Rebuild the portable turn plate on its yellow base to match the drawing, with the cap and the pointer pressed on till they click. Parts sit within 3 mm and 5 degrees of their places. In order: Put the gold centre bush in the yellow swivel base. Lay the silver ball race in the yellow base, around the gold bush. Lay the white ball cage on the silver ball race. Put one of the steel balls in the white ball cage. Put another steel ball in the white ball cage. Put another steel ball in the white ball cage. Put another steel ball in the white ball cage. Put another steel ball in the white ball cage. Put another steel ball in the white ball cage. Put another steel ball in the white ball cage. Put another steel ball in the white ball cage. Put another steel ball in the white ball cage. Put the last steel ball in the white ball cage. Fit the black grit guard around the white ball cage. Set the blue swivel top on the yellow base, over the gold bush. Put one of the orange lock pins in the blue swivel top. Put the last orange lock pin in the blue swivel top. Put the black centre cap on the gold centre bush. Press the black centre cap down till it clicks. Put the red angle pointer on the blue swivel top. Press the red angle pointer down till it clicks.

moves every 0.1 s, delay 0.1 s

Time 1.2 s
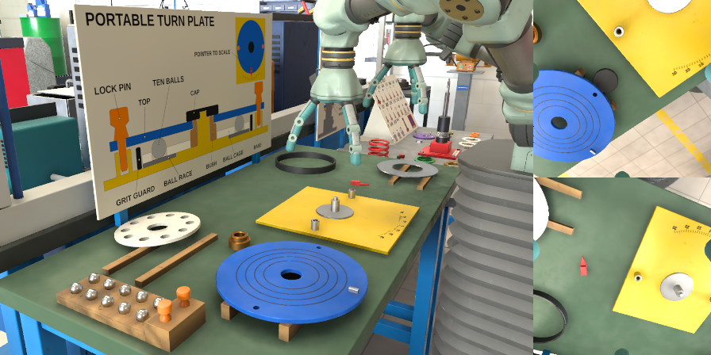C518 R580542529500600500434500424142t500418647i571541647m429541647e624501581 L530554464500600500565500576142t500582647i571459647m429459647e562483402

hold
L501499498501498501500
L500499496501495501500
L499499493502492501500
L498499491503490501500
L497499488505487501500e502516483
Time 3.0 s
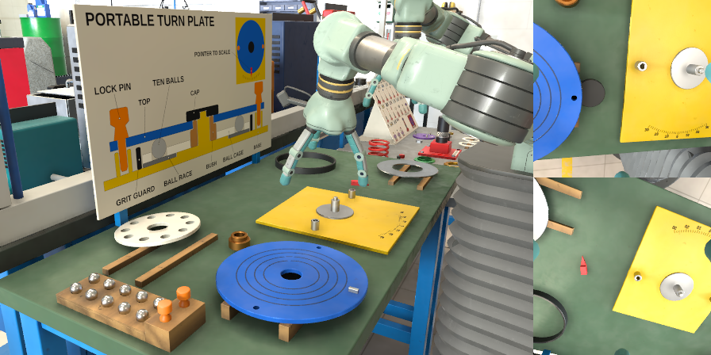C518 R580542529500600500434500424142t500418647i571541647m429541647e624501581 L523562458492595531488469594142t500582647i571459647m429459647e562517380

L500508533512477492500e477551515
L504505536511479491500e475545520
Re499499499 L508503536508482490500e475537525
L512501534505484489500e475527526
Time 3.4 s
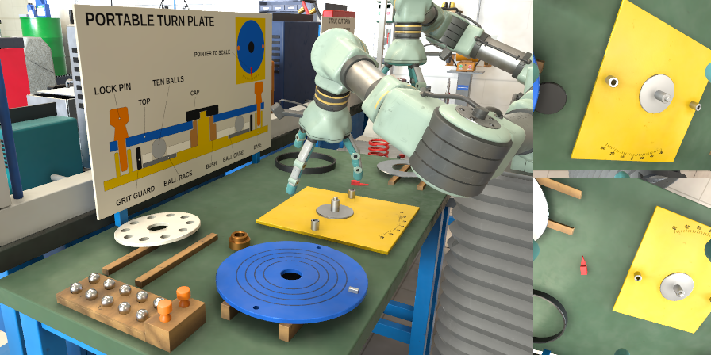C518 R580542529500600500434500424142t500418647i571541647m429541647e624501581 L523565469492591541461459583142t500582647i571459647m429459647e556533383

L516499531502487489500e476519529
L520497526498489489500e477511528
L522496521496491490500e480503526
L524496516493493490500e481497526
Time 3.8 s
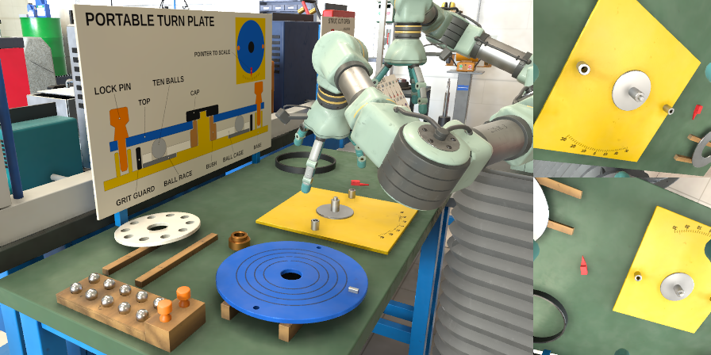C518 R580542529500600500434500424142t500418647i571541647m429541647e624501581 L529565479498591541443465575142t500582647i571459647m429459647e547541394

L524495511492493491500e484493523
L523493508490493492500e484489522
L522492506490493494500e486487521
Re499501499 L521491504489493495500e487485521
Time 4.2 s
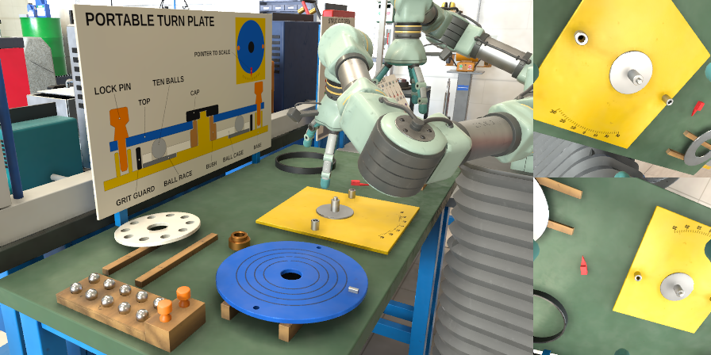C518 R580542529500600500434500424142t500418647i571541647m429541647e624501581 L535564482503594533436477573142t500582647i571459647m429459647e543539399

Re499501499 L519490502489493496500e489483520
L517489500488492497500e491480517
L515489498489492499500e492481518
L514489497489492500500e494479514
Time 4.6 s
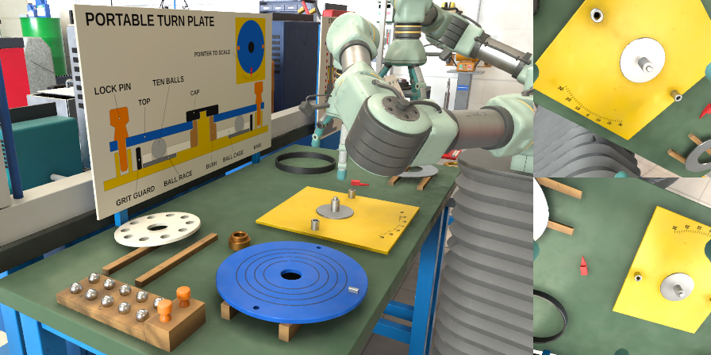C518 R580543529500600500434500424142t500418647i571541647m429541647e624501581 L541561482505598520428490569142t500582647i571459647m429459647e539532406

L513489496490492500500e495481514
L512489495490492501500e496481512
L510489495491492501500e497483511
L509490495492493501500e498484509
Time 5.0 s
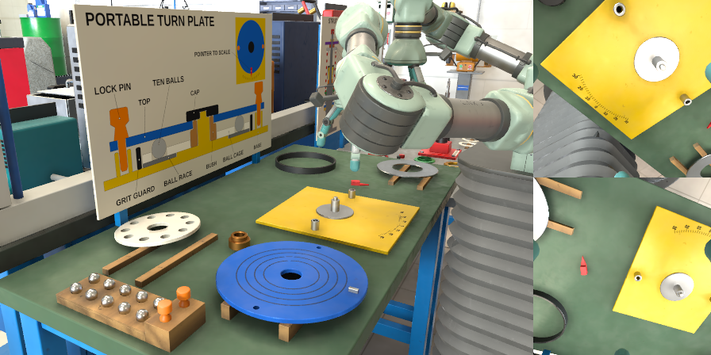C518 R580542529500600500434500424142t500418647i571541647m429541647e624501581 L544558480503599510423496564142t500582647i571459647m429459647e538527409

L507491495493494501500e499485507
L507492496494495502500e499487506
L506493497495495502500e499490505
L505494497e500492504
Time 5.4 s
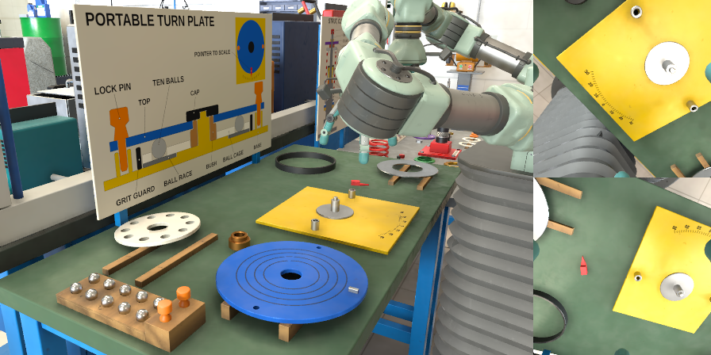C518 R580542529500600500434500424142t500418647i571541647m429541647e624501581 L546556479501600503419499558142t500582647i571459647m429459647e538522412

L503495498497497501500e500494502
hold
L502498500
L502498500500500500500
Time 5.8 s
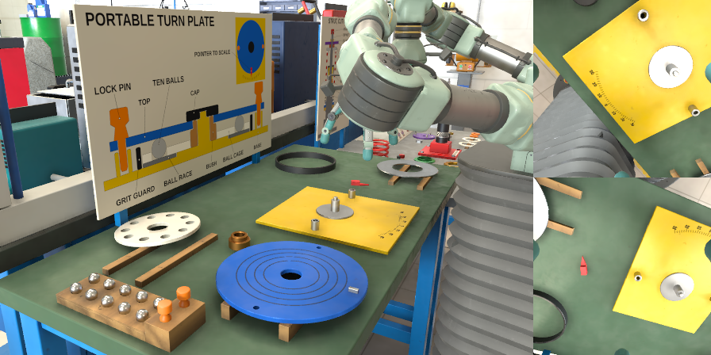C518 R580543529500600500434500424142t500418647i571541647m429541647e624501581 L546555478500600500417500556142t500582647i571459647m429459647e538520413

hold
hold
R506500505 L496502498t500495500i496503500m504503500
R512502511 L489505496t500488500i489506500m511506500
R522505520500499500500 L477510493t500488500i490506500m510506500
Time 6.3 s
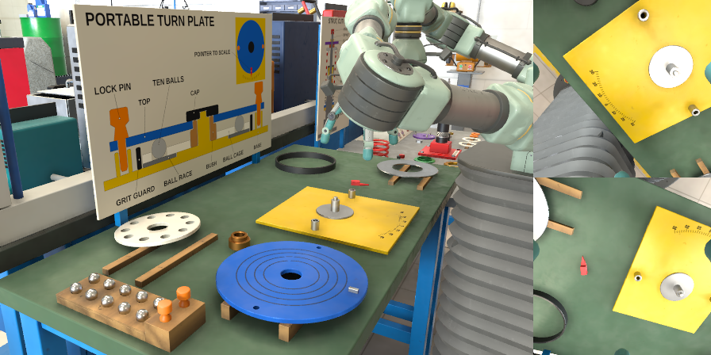C518 R581543530500600500434500424142t500418647i571541647m429541647e625501583 L546555477500600500417500556141t500579647i568461647m432461647e538520412

R530507528500498500500 L467514491t500491500i491505500m509505500
R539509536500497500500 L457518488500501500500t500494500i491505500m510505500
R545510542500497500500 L450522486t500495500i490505500m510506500
R548512546500497500500 L445524484t500495500i490505500m509506500
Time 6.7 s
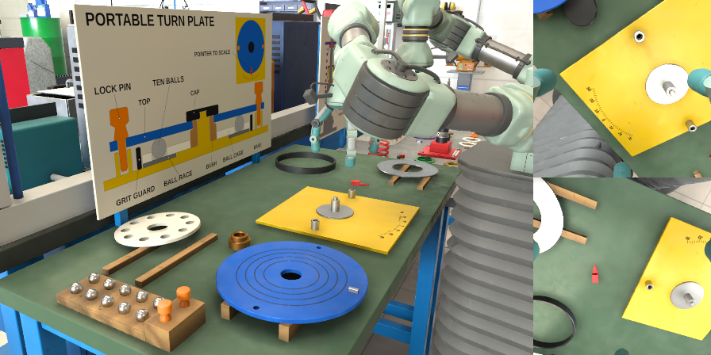C518 R588545537500600500436500423142t500418647i571541647m429541647e631503590 L537559475501600500417500556116t500567647i557467647m443467647e539522409

R549512547500497500500 L443525483500501501500t500493500i490506500m509506500
R550513547 L442525483t500492500i490506500m510506500
R550513547500497499500 L442525483500501501500t500492500i490506500m510505500
R550513547500497499500 L442525483t500492500i490506500m510505500
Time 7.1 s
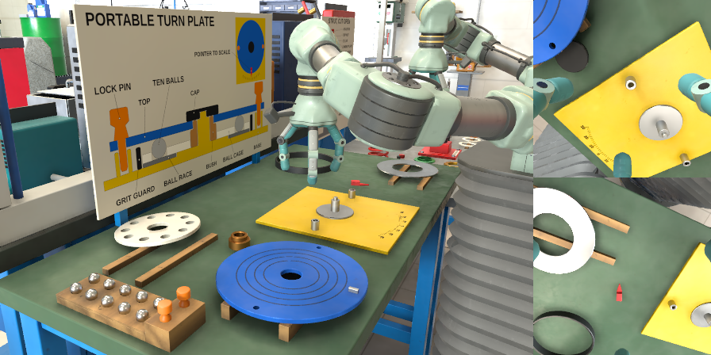C518 R603549552499600500438499421142t500418647i571541647m429541647e647508605 L518567470501600500418501557092t500559647i545474647m455474647e540526406

R550512547500497500500 L442526483500501501500t500492500i496503500m504502500
R550512547500497500500 L443526483t500492500i496503500m505503500
R550512547 L445527484500501501500t500489500i497502500
R550513547500497499500 L454530487t500498499i495503499m505503499
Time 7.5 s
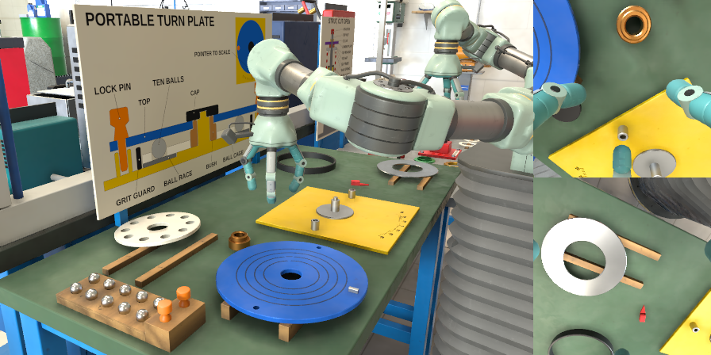C518 R619553567499600500441499419142t500418647i571541647m429541647e668512615 L499576465501600500419501558073t500549647i537479647m463479647e539528408

R550513547501497499500 L465533490t500489497i483509495m517510495
R550513547501497500500 L479531494t500497499i497501499m503502499
R550512546501497500500 L490525497t500488498i491505497m509505497
R547511543 L497515499t500501501i508495502m492495502
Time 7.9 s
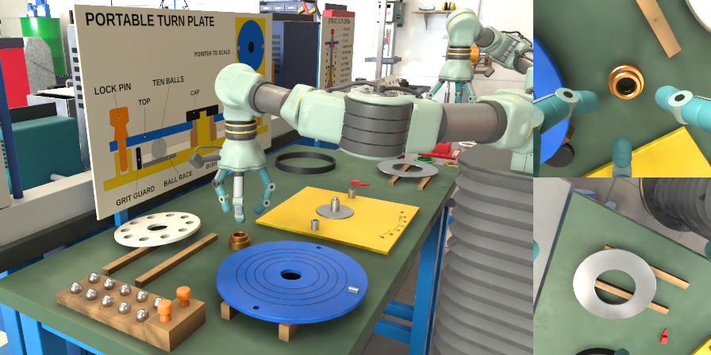C518 R636558584500600500444500417142t500418647i571541647m429541647e698518619 L485588461501600500419501558051t500539645i527484645m474485645e536533412

R542510538500498500500 L500507500i507496502
R533508530500498500500
R524506522
R514503514
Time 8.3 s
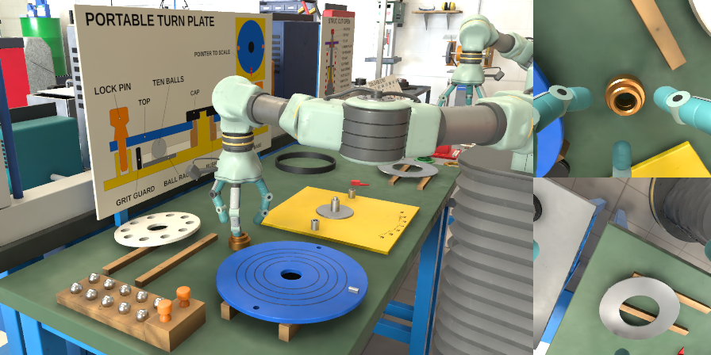C518 R648561595499600499446499416142t500418647i571541647m429541647e712521618 L485591461501600500419500558060t500539646i532481646m468481646e536534412

L501499500
hold
R502499500
hold
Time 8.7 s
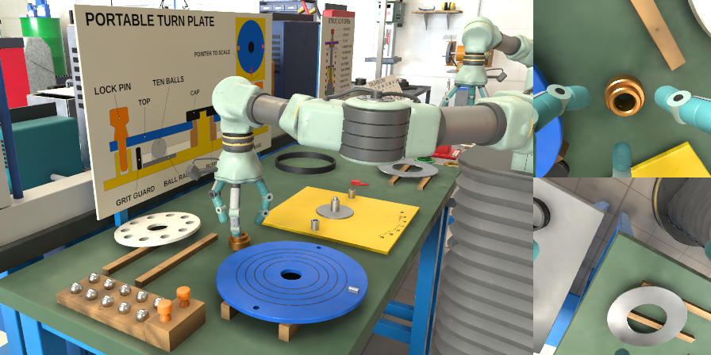C518 R651562599499600500446499416142t500418647i571541647m429541647e717522617 L485591461501600500419500558061t500539646i533481647m467481646e536534412

hold
hold
hold
R502498500
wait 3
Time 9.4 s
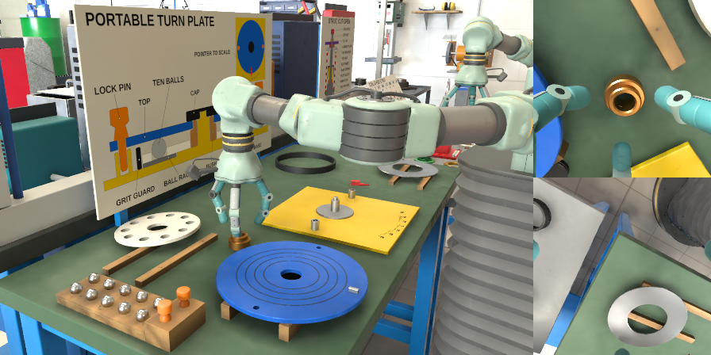C518 R652562599499600500446500416142t500418647i571541647m429541647e718522617 L485591461501600500419500558061t500539646i533481647m467481646e536534412

L501503500
R501499499 L500509501
L500516501
L500521502
L500520501
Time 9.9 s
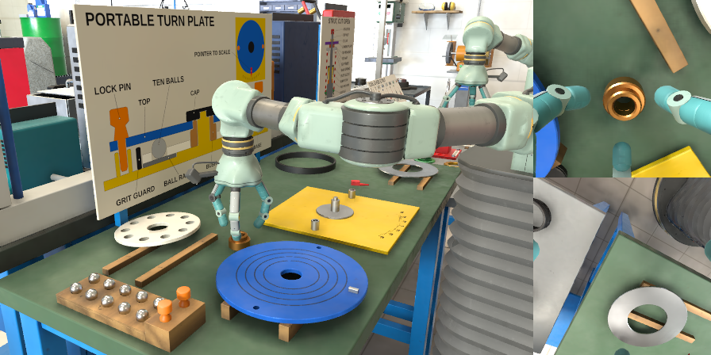C518 R652562599499600500446500416142t500418647i571541647m429541647e718522617 L485594462501600500419500558061t500539646i533481647m467481646e536535413

L501517501
L501510500
hold
hold
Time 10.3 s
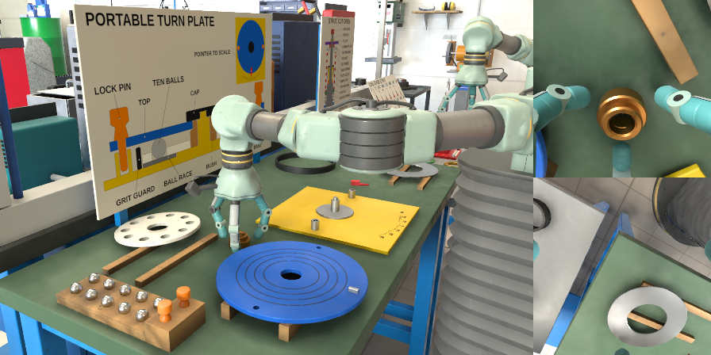C518 R652562599500600500446500416142t500418647i571541647m429541647e717522617 L485600462501600500419500558061t500539646i533481647m467481646e536537413

Lt500497500i497502500m503502500
Lt500496500i496503500m504502500
Li496503500m504502500
Lt500496500i496502500m504502500
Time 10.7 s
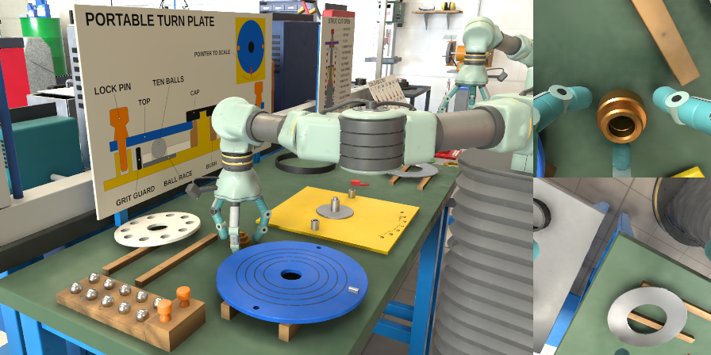C518 R652562599500600500446500416142t500418647i571541647m429541647e717522617 L485600462501600500419500558055t500536646i531482647m469482646e536538413

Lt500496500i496502500m504502500
Lt500496500i496502500m504502500
Lt500496500i496502500m503502500
Lt500496500i496502500m503502500
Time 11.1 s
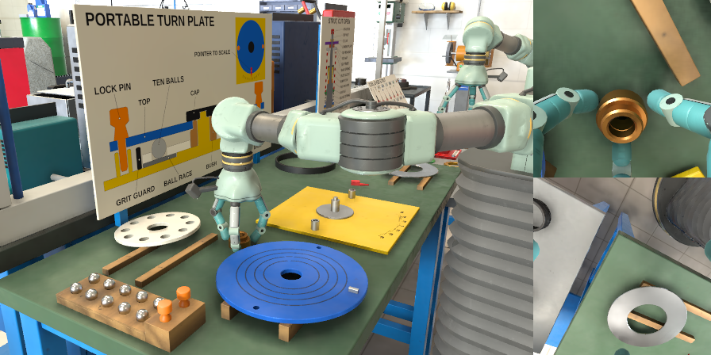C518 R652562599500600500446500416142t500418647i571541647m429541647e717522617 L485600462501600500419500558046t500532646i527485647m473484646e536538413

Lt500496500i496502500m503502500
Lt500496500i500501500m504502500
Lt500501501i499501500m500501500
Lt500496499i493504497m506504498
Lt500491497i486508494m512507495
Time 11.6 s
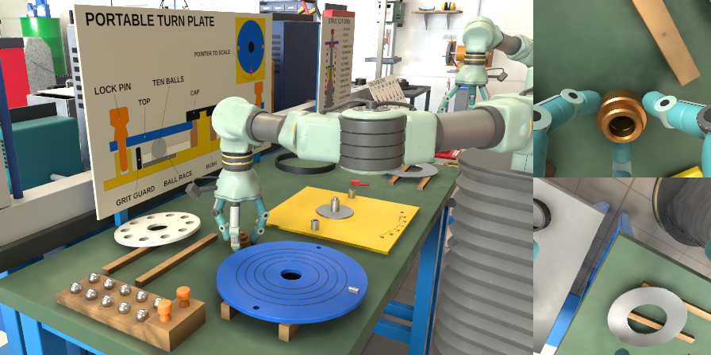C518 R652562599499600500446500416142t500418647i571541647m429541647e717522617 L485600462501600500419500558041t500529647i525486647m475486647e536538413

Lt500487495i482510492m517509492
hold
Li484509493
hold
hold
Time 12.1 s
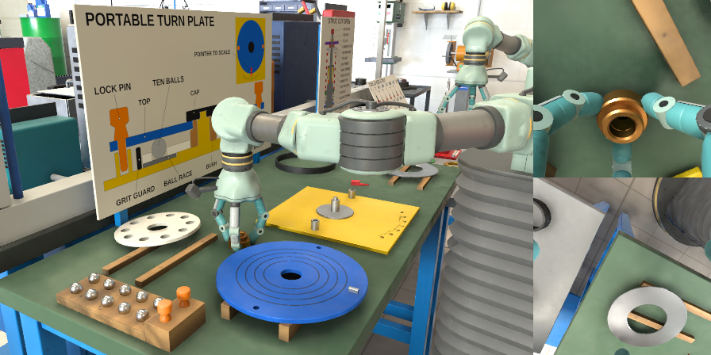C518 R652562599500600500446500416142t500418647i571541647m429541647e717522617 L485600462501600500419500558037t500527646i523487646m477486646e536538413

L501492500
L501484500
L502471500
L504461502
L516459510
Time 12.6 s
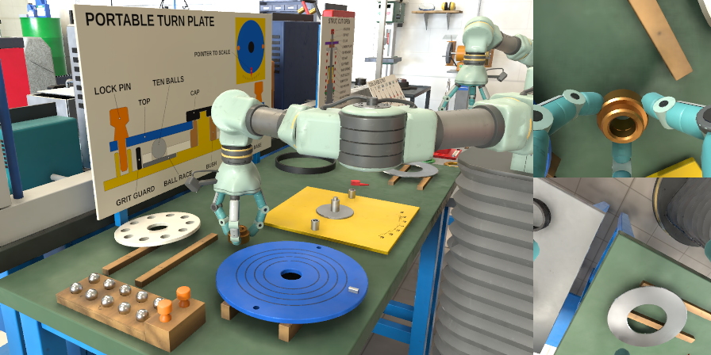C518 R652562599500600500446500416142t500418647i571541647m429541647e717522617 L484596462500600500419500558037t500527646i523487646m477486646e536536413

L530464521
L544475530
L552486537
L556493540
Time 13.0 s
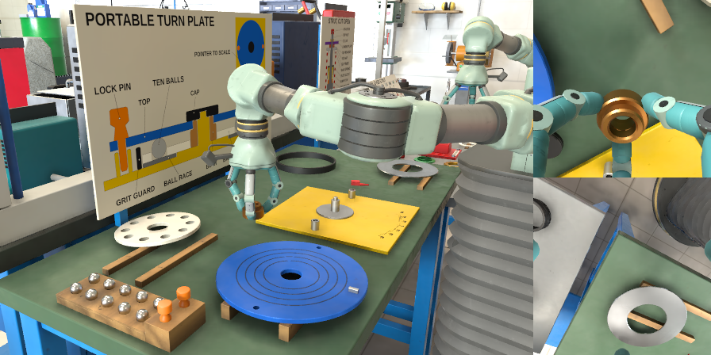C518 R652562598500600500446500416142t500418647i571541647m429541647e717522617 L494585469500600500419500558037t500527646i523487646m477486646e536532412

L557496541
L558498541
L558498540
L558498540i483508493m515509494e491500525
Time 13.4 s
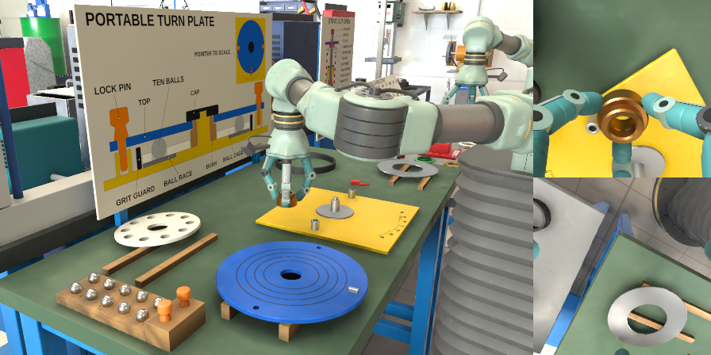C518 R652562599500600500446500416142t500418647i571541647m429541647e717522617 L512585482500600500419500558037t500527646i523487646m477486646e535532414

L558498540e490499530
L554498538
L549499534
L538500526
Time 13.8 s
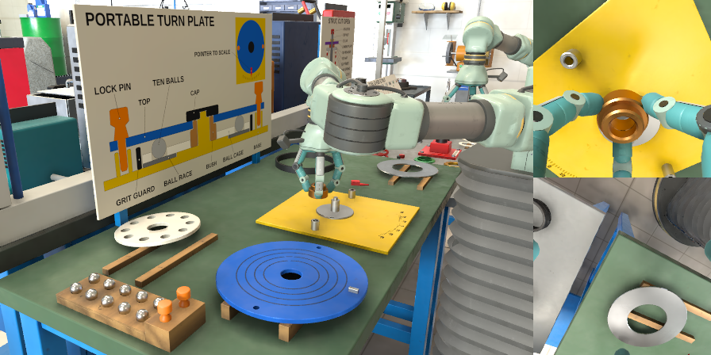C518 R652562599500600500446500416142t500418647i571541647m429541647e717522617 L529585494500600500419500558037t500527646i523487646m476487646e533532423

L528501519
L517501510
hold
hold
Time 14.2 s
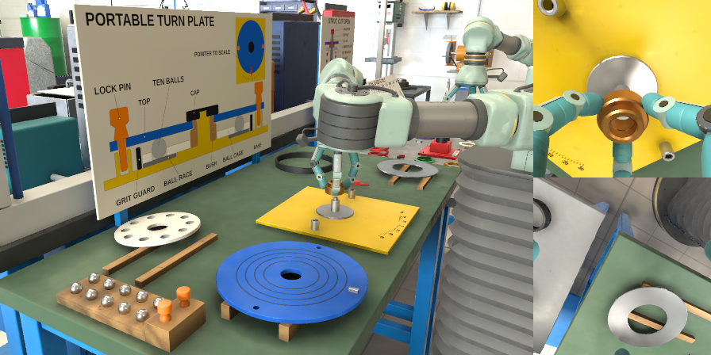C518 R652562599500600500446499416142t500418647i571541647m429541647e718522617 L538586500500600500419500558037t500527646i522487646m476487646e531533430

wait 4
L499499499
hold
hold
hold
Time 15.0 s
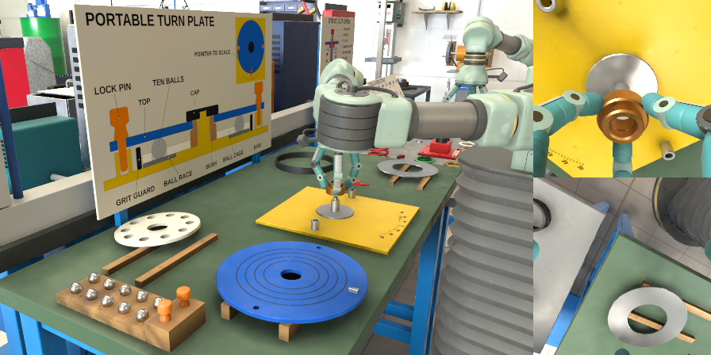C518 R652562599499600500446499416142t500418647i571541647m429541647e718522617 L538586501500600500419500558037t500527646i522487646m476487646e531534431

hold
L502499499
L502501499t500488495i485509493m516508493
L503503499
L502505499
L502506499
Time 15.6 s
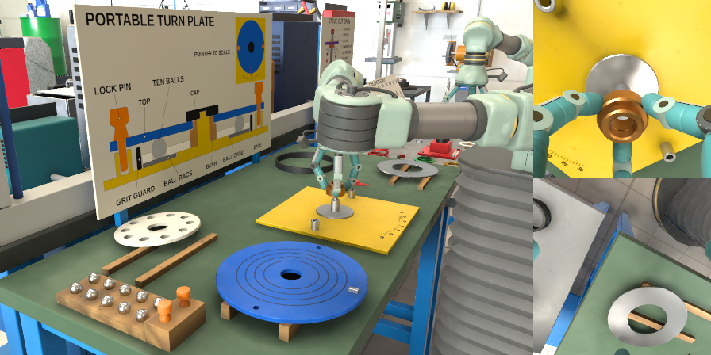C518 R652562599499600500446499416142t500418647i571541647m429541647e718522617 L539587501500600500419500558037t500527646i523487646m477486646e531534430

L502506499
L501506499
L501506499
L501506499
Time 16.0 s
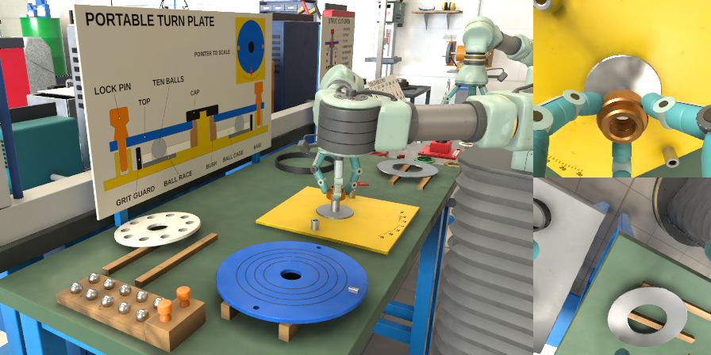C518 R652562599499600500446499416142t500418647i571541647m429541647e718522617 L539589500500600500419500558037t500527646i523487646m477486646e531536430

L501506499
L501506499
L501506499
L501506499
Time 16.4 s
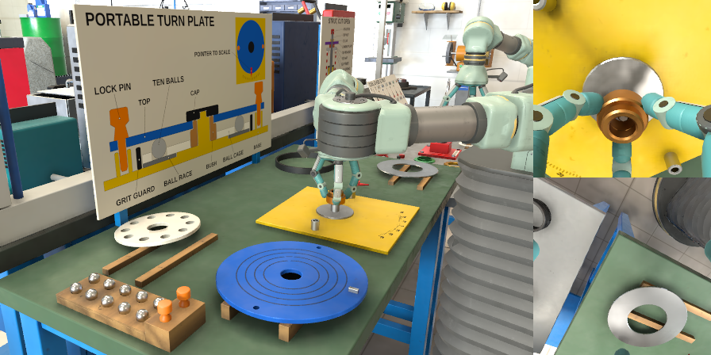C518 R652562599499600500446499416142t500418647i571541647m429541647e718522617 L539592500500600500419500558037t500527646i523487646m477486646e531537430

L501505499
L501505499
L501505499i484508493
L501506499
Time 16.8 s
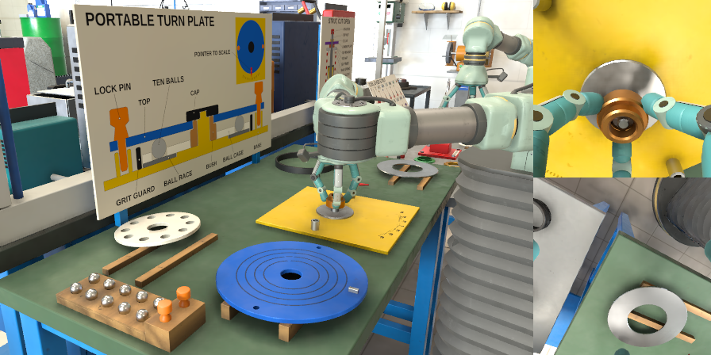C518 R652562599499600500446499416142t500418647i571541647m429541647e718522617 L539594500500600500419500558037t500527646i523487646m477486646e531538430

L501506499
L501506499
L501505499
hold
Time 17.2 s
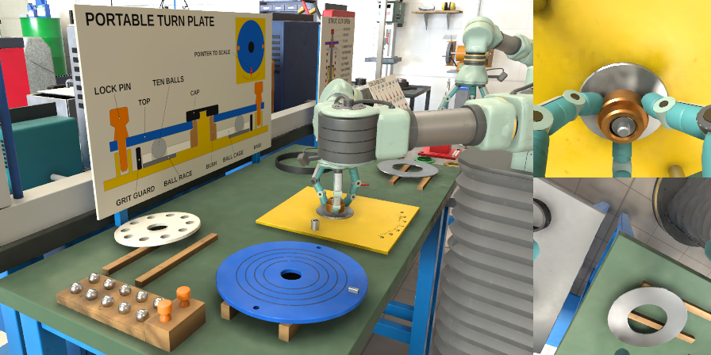C518 R652562599499600500446499416142t500418647i571541647m429541647e718522617 L539596500501600500419500558037t500527646i523487646m477486646e531539430

L501498499
hold
hold
hold
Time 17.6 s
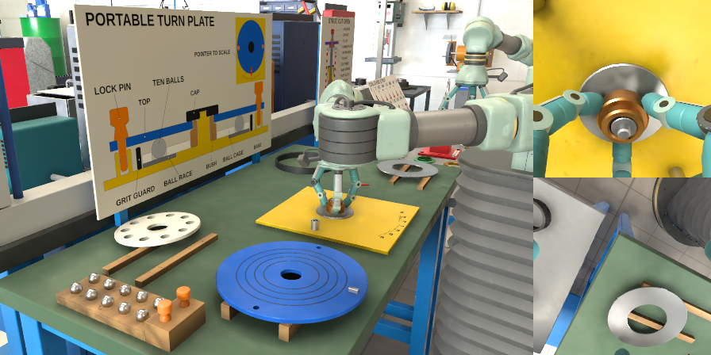C518 R652562599499600500446499416142t500418647i571541647m429541647e718522617 L539597500500600500419500558037t500527646i523487646m477486646e531540430

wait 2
L501499499t500490496i487506495m513507495
Lt500496498i494503498m506503498
Lt500501500i501500500m499500500
Lt500502500i501499500m498499500
Lt500502500i502498500m498498500
Lt500503500i503498500m497498500
Lt500509500i509495500m492495500
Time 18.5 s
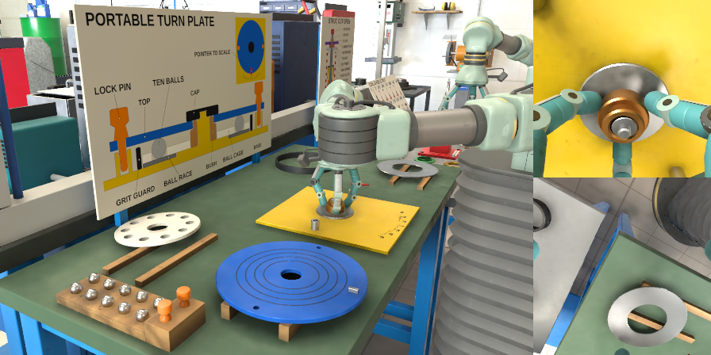C518 R652562599499600500446499416142t500418647i571541647m429541647e718522617 L539597500500600500419500558043t500530646i525486646m474485646e531540430

Li508495500
hold
hold
hold
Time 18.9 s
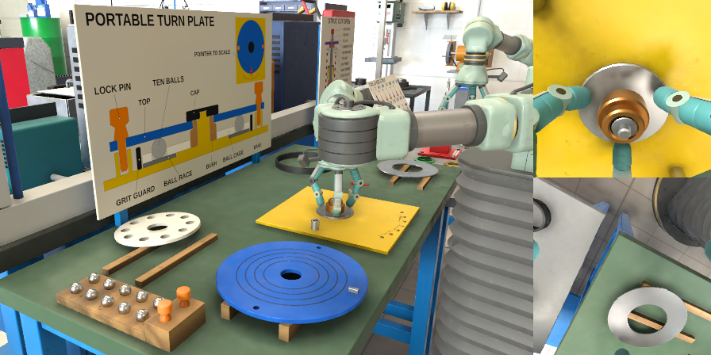C518 R652562599499600500446499416142t500418647i571541647m429541647e718522617 L539597500500600500419500558061t500539646i533481646m467481646e531540430

L500494499
L500487499
L500477499
L501467500
L501460499
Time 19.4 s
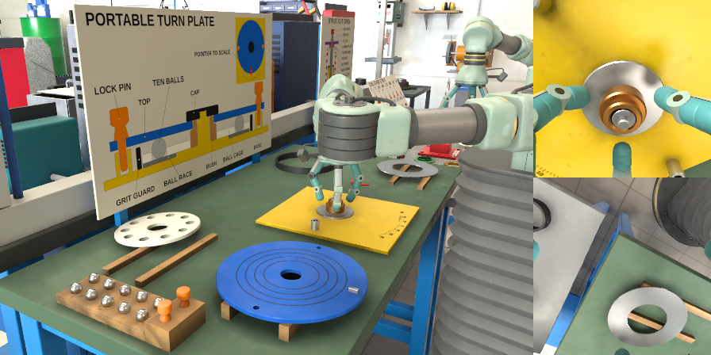C518 R652562599499600500446499416142t500418647i571541647m429541647e718522617 L539591500500600500419500558061t500539646i533481646m467481646e531537430

L501457500
L501461499
L501469500
L501480499
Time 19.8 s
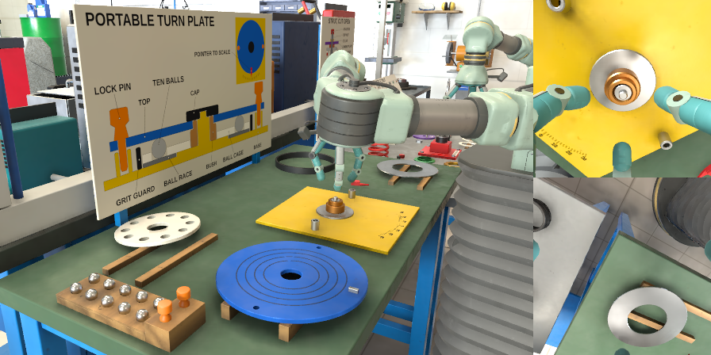C518 R652562599499600500446499416142t500418647i571541647m429541647e718522617 L539580500500600501419500558061t500539646i533481646m467481646e531531431

L501489499
hold
hold
hold
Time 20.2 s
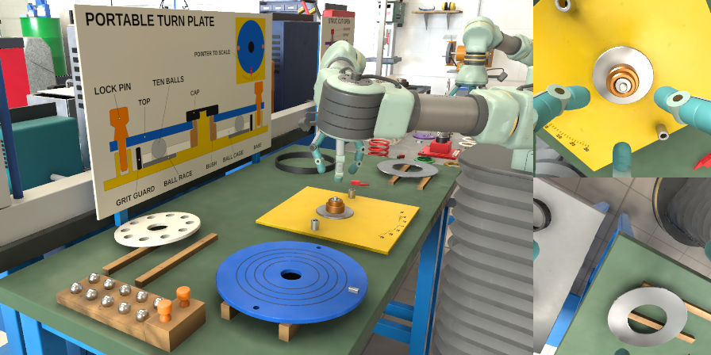C518 R652562599499600500446499416142t500418647i571541647m429541647e718522617 L539576500500600500419500558061t500539646i533481646m467481646e531529431

hold
Lt500505502i504498501m496498501
Lt500517504i515491503m485491503
Lt500531503i528484503m472484503
Lt500535499i531482499m469482499
Li523487497m477487497
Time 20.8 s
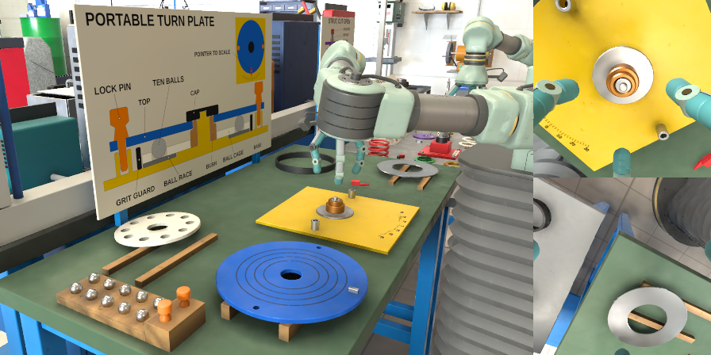C518 R652562599499600500446499416142t500418647i571541647m429541647e718522617 L539576500500600500419500558095t500556650i548472650m452472650e531529431

Lt500512497
Lt500505498
hold
hold
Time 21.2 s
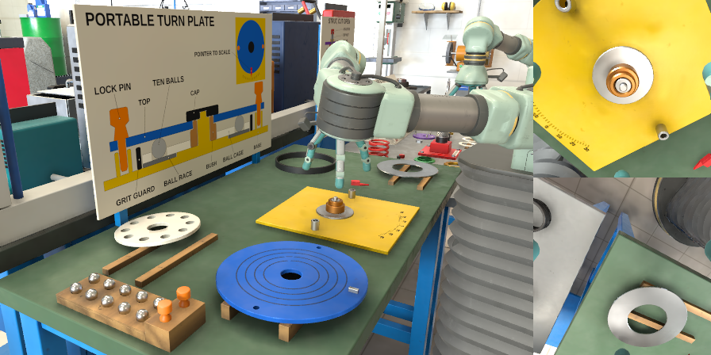C518 R652562599499600500446499416142t500418647i571541647m429541647e718522617 L539577500500600500419500558142t500581647i570459647m430459647e531529431

hold
hold
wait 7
R499500499500498500500t500502500i498499500m502499500 L504499505500503500500t500496500i498501499m502501499
R497502498500495501500t500511500i491495500m509495500 L508500512500505500500t500488500i491505499m509505499
